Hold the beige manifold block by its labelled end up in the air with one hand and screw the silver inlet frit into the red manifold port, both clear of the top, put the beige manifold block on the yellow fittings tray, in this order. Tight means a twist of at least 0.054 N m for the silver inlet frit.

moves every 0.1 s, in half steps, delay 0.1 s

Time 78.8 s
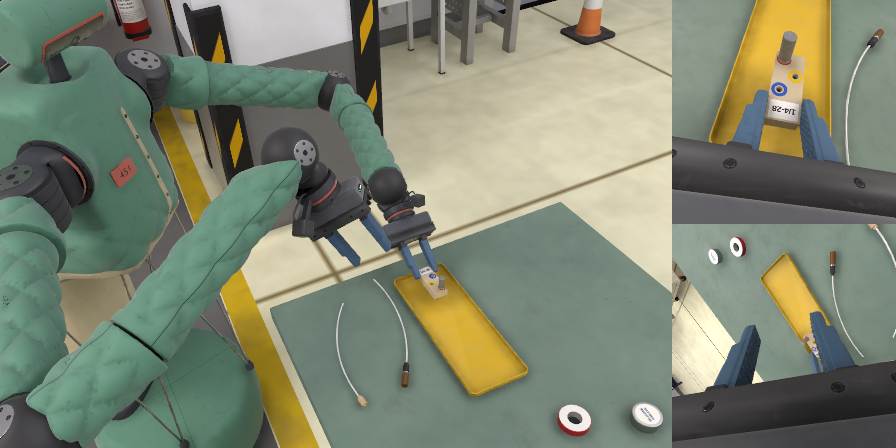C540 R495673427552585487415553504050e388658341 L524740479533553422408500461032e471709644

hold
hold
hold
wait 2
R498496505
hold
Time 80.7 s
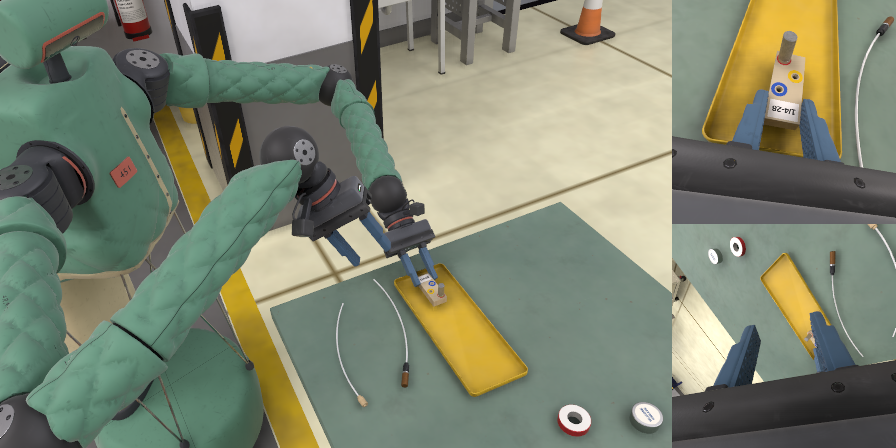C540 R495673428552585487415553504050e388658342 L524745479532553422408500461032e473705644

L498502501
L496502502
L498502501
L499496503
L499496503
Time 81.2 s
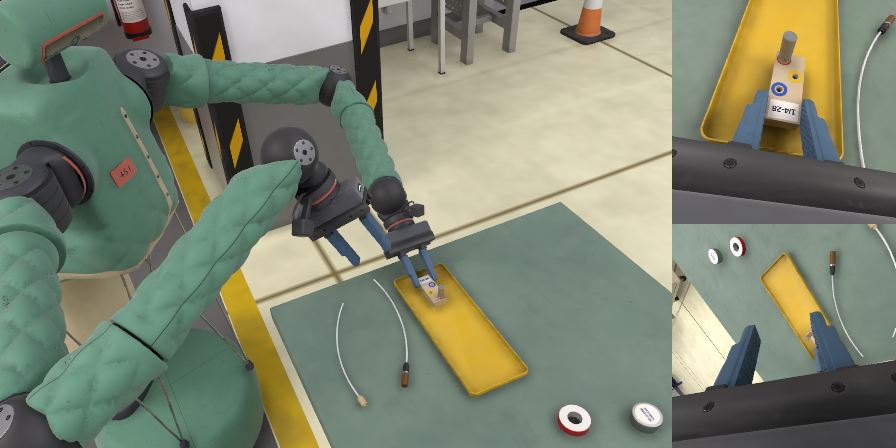C540 R495673428552585487415553504050e388658341 L524746479533553422408500461032e472706644

hold
hold
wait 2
L496496502500500500521
hold
hold
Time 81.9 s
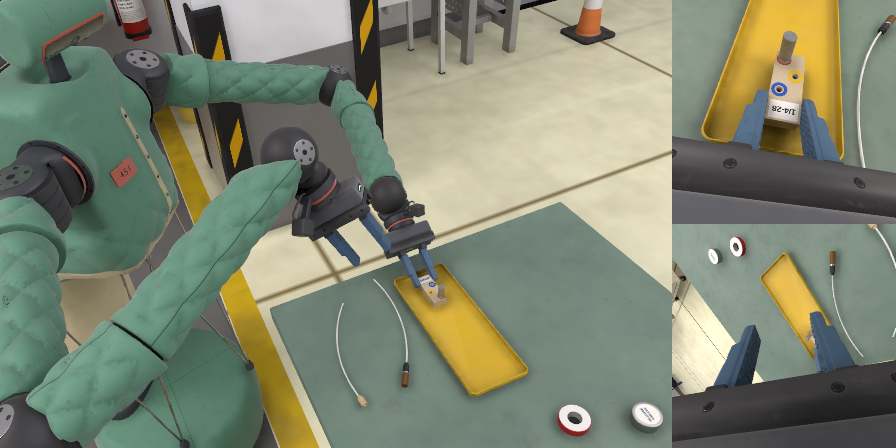C540 R495673428552585487415553504050e388658342 L524745479532553422408500461034e473705644

hold
hold
L495488509
L491472519
L487452533
L484434541
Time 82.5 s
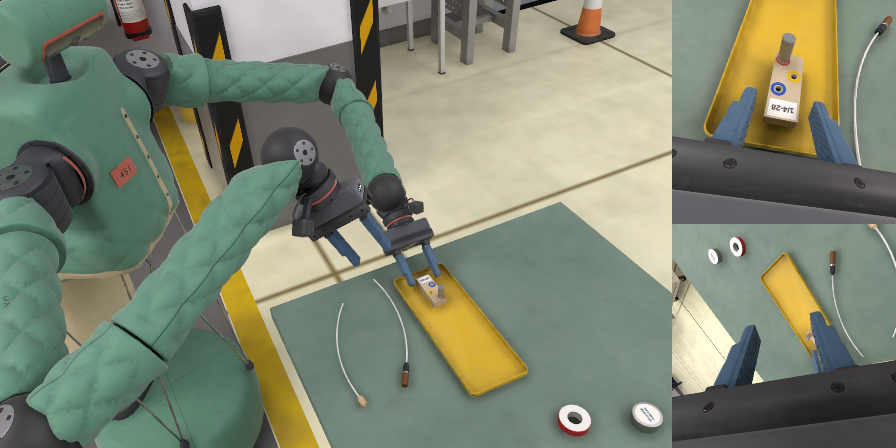C540 R495673427552585487415553504050e388658342 L523743481532553422408500461053e472704645

L480420542
L480412542500502500528
L482410542
L484414541
L486432531
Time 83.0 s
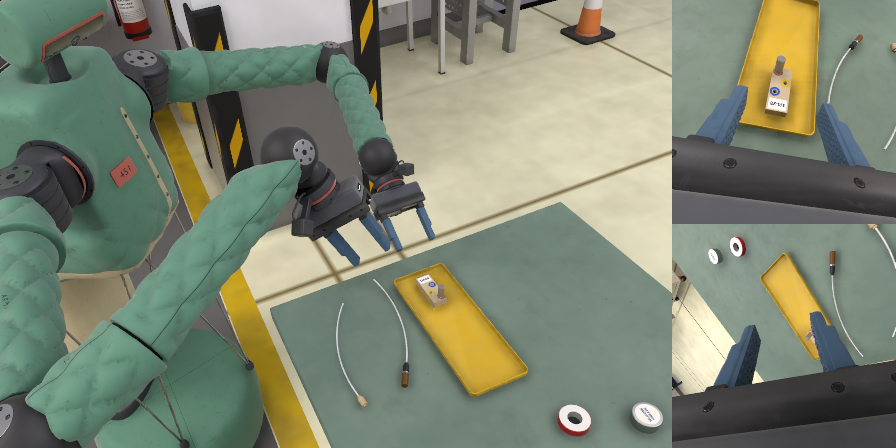C540 R495673428552584487415553504050e388658341 L519724491532553422408500462079e470691656

L489448523
L494472512
L496486506
hold
hold
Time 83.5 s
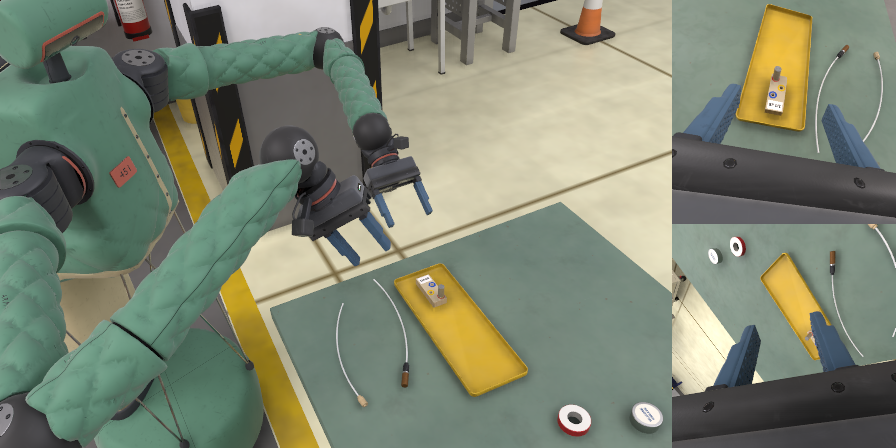C540 R495673428552585487415553504050e388658342 L517713496532554422408500462081e468684661

hold
hold
hold
hold
hold
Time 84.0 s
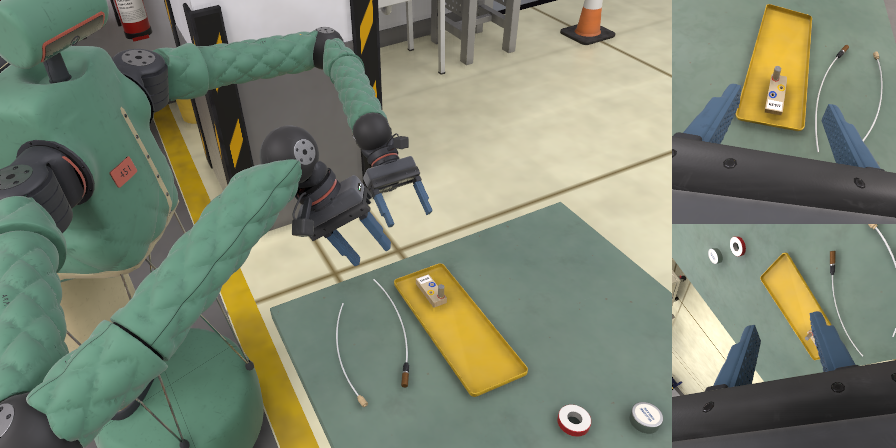C540 R495673428552585487415553504050e388658342 L517713496532554422407500462081e468684661

hold
hold
hold
hold
hold
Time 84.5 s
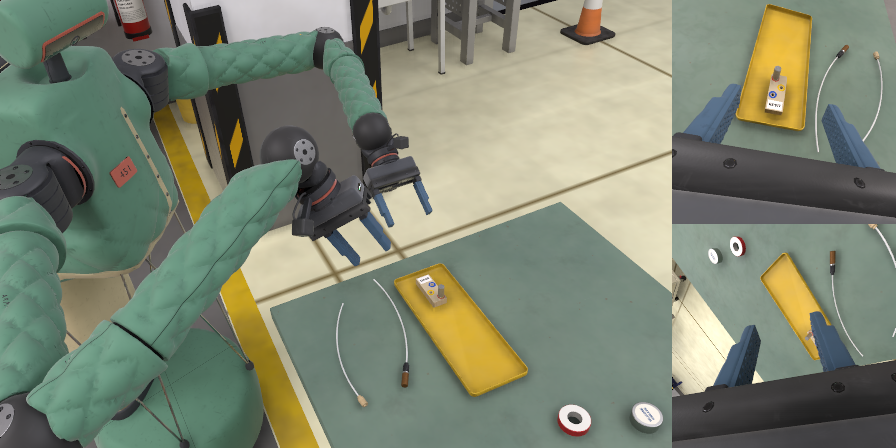C540 R495673428552585487415553504050e388658342 L517713496532554422407500462081e468684661

done
